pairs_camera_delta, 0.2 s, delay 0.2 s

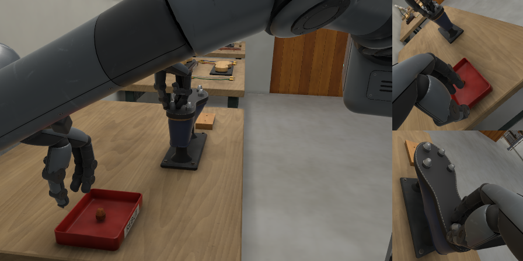R -62 -72 900, -1 95 33, 82 -18 54, 15, tips 17 31 125, 25 65 126, 6 61 125, -13 40 66. L -194 94 549, -2 94 34, -27 32 -91, 30, tips 17 -24 123, 26 -70 125, 6 -70 125, -13 -40 67. Base. Camera 416, 2 -94 -34

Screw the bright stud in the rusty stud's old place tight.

R: position x=-1 y=+3 z=+0 rotation rx=-0.2 ry=+0.1 rz=+0.2 grip=-15 thumb thumb_x=+2 thumb_y=+18 thumb_z=-6 index index_x=-1 index_y=-11 index_z=-3 middle middle_x=+0 middle_y=-8 middle_z=-4 ring ring_x=+0 ring_y=+0 ring_z=-3 | L: position x=+0 y=+1 z=-1 grip=+1 thumb thumb_x=+0 thumb_y=+0 thumb_z=+0 index index_x=+0 index_y=+0 index_z=+0 middle middle_x=+0 middle_y=+0 middle_z=+0 ring ring_x=+0 ring_y=+0 ring_z=+0
